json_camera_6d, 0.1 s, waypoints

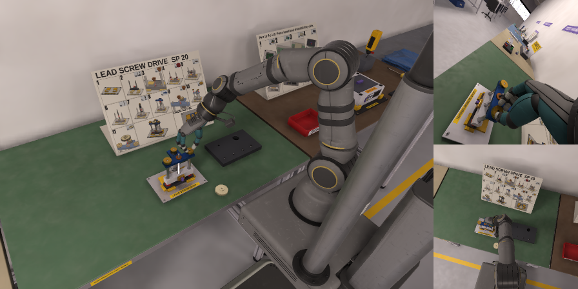R -84 8 947, -8 74 67, -93 18 -32, 12, tips 13 27 104, 20 52 105, 5 51 105. Base. Camera 788, 9 -74 -66
{"arm": {"position": [-0.084, 0.008, 0.947], "rotation": [0.354, 0.646, -0.677, -0.932, 0.181, -0.315], "gripper": 0.012, "thumb": [0.013, 0.027, 0.104], "index": [0.020, 0.052, 0.105], "middle": [0.005, 0.051, 0.105]}, "base": [0.000, 0.000, 0.000]}

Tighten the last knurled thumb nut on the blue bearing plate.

{"arm": {"position": [-0.084, 0.008, 0.948], "rotation": [0.857, 0.395, -0.332, -0.508, 0.537, -0.673], "gripper": 0.012, "thumb": [0.013, 0.027, 0.104], "index": [0.020, 0.052, 0.105], "middle": [0.005, 0.052, 0.105]}, "base": [0.000, 0.000, 0.000]}
